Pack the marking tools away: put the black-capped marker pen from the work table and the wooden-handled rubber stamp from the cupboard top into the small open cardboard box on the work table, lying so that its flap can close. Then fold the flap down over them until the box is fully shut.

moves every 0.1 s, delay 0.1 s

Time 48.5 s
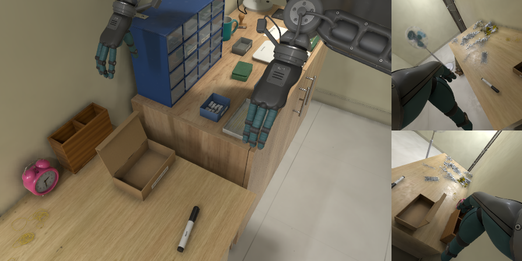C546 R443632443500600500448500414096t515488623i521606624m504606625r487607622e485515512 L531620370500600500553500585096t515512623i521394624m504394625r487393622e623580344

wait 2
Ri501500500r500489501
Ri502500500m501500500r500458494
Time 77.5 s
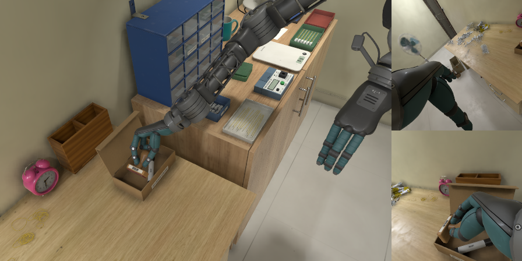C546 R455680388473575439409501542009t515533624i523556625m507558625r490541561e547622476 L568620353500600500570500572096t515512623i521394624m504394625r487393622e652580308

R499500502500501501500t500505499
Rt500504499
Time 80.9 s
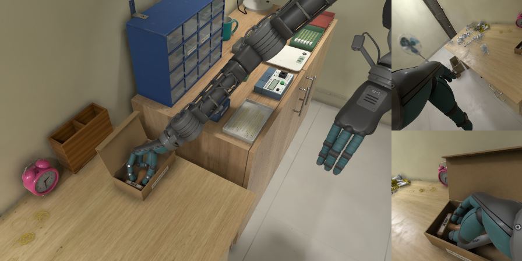C546 R453699389475574438407500537024t514527624i523566625m507566625r490540563e549626464 L568620354500600500570500572096t515512623i521394624m504394625r487393622e652580308

R500490500i500501500
R501473499e493492521
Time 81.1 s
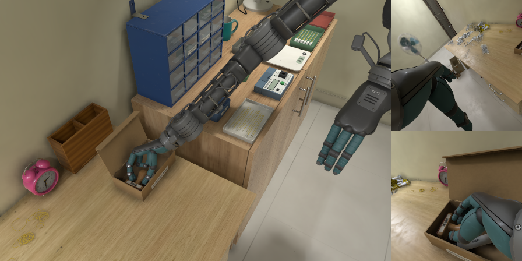C546 R453699389475574438407500537024t515527624i524566625m507567625r490540565e549626464 L568620353500600500570500572096t515512623i521394624m504394625r487393622e652580308

R502461500501500499500t500497500i500503500m500503500
R504461500504500498500i500503500
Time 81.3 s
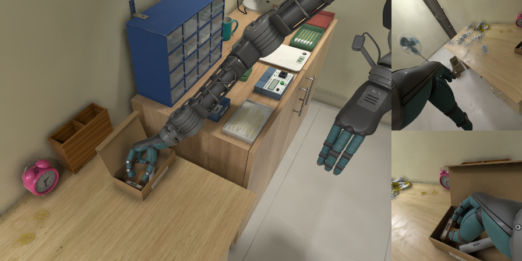C546 R453691389475574438407500537025t515527624i523567625m507567625r490540566e548625468 L568620353500600500570500572096t515512623i521394624m504394625r487393622e652580308

R504467501509501496500t500495500i500505500m500505500
R502474503513503494500
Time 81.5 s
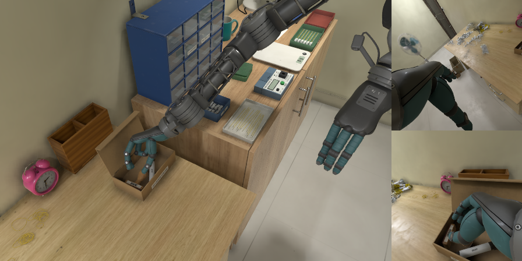C546 R454684389476577441407500538030t514524624i524569625m507569625r490540566e546622473 L568620354500600500570500572096t515512623i521394624m504394625r487393622e652580308

R499477505516503492500t501496500i500505500m500505500
R499479507517503492500i500503500
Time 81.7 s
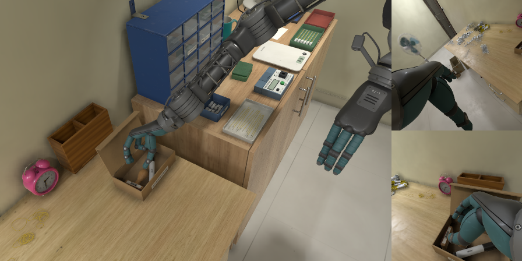C546 R454678391480586453408501540036t515521624i524573625m507573626r490540566e542618474 L568620353500600500570500572096t515512623i521394624m504394625r487393622e652580308

R499479507516503492500t500495500i500504500m500504500
R500480506516503492500e487486485
